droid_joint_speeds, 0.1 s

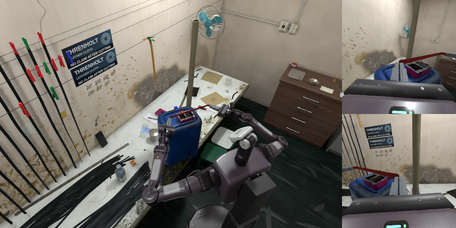R joints 25 61 -15 119 -22 -8 -107, 604 -175 561, 82 58 0, 58 -82 0, 2. L joints 33 74 -30 120 -9 -5 -100, 601 189 560, 83 -56 0, -56 -83 0, 2. Torso joints 699. Base. Camera -425 662 1706, 65 -31 -69, -42 -91 1

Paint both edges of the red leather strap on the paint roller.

[0.00, 0.00, 0.00, 0.00, 0.00, 0.00, 0.00, 1.00, 0.00, 0.00, 0.00, 0.00, 0.00, 0.00, 0.00, 1.00, 0.000, 0.000, 0.000, 0.00]
